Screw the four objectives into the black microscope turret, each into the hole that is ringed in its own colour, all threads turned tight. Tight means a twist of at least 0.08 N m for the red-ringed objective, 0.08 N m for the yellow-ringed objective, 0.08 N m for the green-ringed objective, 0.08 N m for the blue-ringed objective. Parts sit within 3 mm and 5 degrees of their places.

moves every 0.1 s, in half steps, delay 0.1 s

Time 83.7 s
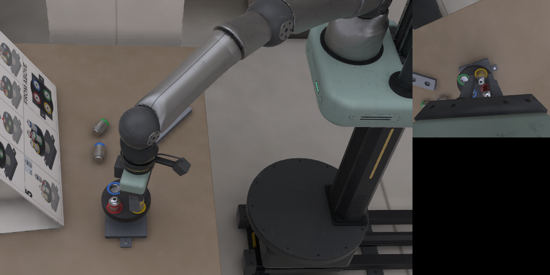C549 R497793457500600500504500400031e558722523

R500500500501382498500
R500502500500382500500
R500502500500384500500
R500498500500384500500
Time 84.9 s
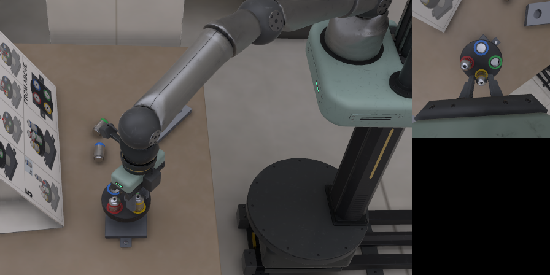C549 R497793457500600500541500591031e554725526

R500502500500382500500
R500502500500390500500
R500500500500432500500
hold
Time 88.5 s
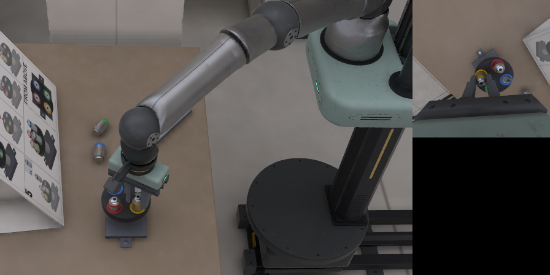C549 R497793457500600500410500543023e561722520

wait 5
R500498500500500500510
R500498500500500500509
hold
hold
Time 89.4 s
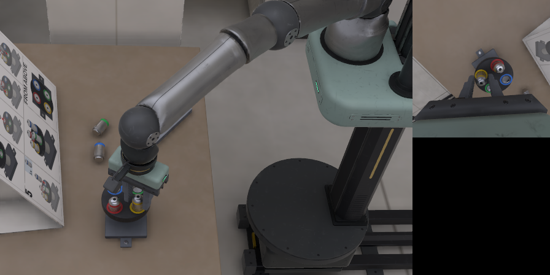C549 R497793457500600500410500543032e561722520

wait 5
R500502500
hold
hold
hold
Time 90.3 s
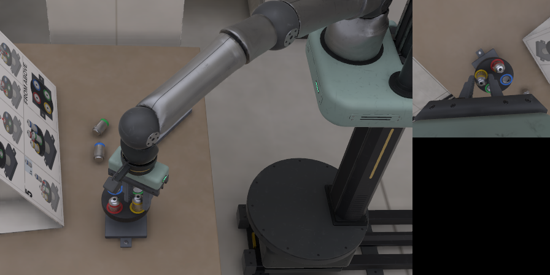C549 R497793457500600500410500544032e561722520

R500484500
R499466502500494500500
R497448508499470504500
R494444517497446508500
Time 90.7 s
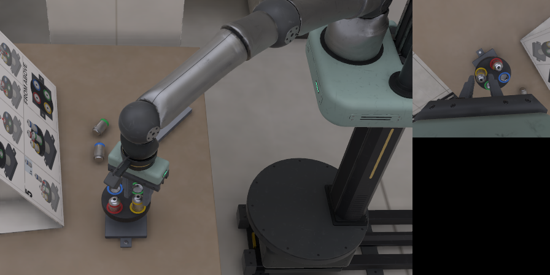C549 R497787457499600499406499534032e562717521

R489458534494434517500
R482482549492432523500
R478494560493428529500
R473500569494422538500
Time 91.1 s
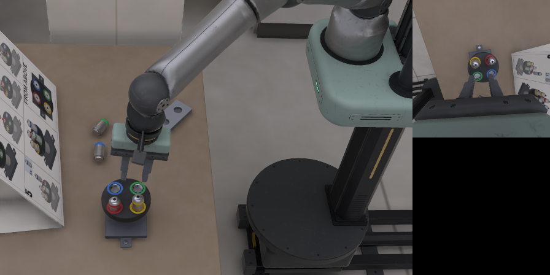C549 R493781467484598490403483483032e565696532

R472502577498418544500
R474506580504418546500
R472510579509418543500
R471512583517418539500
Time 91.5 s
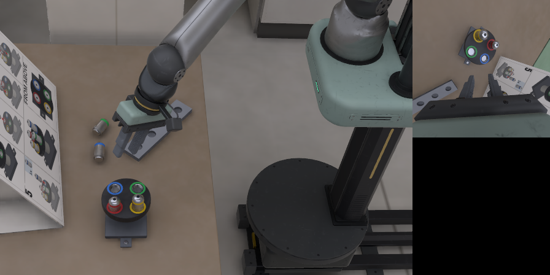C549 R487782484463590475442457431032e566681549

R468516584522418537500e466490592
R468518584525418532500
R467522586527416526500
R468524584531414521500
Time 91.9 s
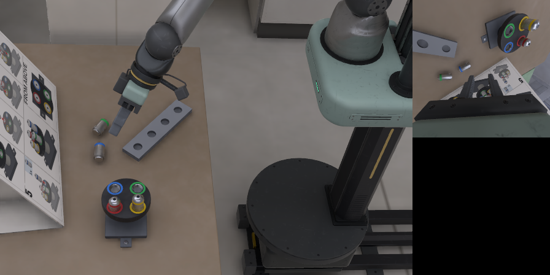C549 R480786503460585467506466406032e557682571

R467528586530414516500
R469532582529412514500
R471538575525414514500
R476544560520418515500
